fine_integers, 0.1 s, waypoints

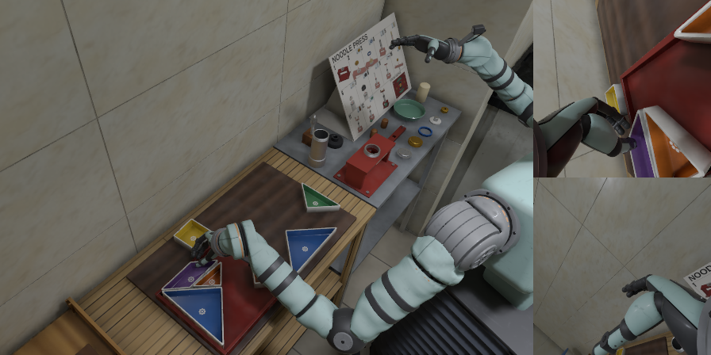R 492 -51 432, -20 98 6, 98 20 0, 81, tips 13 -10 103, 18 89 104, 3 90 105. L 460 589 57, 11 62 -78, -92 35 15, 16, tips 13 -25 105, 18 -54 106, 4 -53 105. Base. Camera -125 819 1015, 55 -40 -73, -55 -83 4
49196,-5118,43217,-10145,-12495,-10886,8060,1261,-1034,10330,1782,8898,10428,339,8963,10528,45965,58905,5702,-14152,21796,6727,1568,1267,-2520,10496,1788,-5361,10577,357,-5335,10538,0,0,0

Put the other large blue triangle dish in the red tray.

49185,-5125,43220,-10157,-12491,-10900,8060,1258,-1031,10331,1785,8896,10429,337,8960,10529,45674,57196,7593,-14163,21794,6723,1758,1269,-2413,10495,1788,-5460,10605,359,-5436,10540,-30,-8,2
